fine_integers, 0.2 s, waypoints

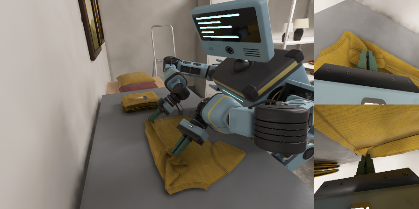R 567 -114 39, 79 2 -61, -2 100 1, 3. L 528 201 54, 75 31 -58, 39 -92 0, 5. Base. Camera 674 707 483, -16 -90 -41, -98 20 -6
56665,-11370,3909,-107,22249,210,296,52752,20140,5445,-25938,-5203,-13301,466,0,0,0

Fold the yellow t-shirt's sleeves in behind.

56430,-11341,3478,-75,22255,189,0,52217,20154,4043,-25777,-5469,-13119,648,-34,14,0
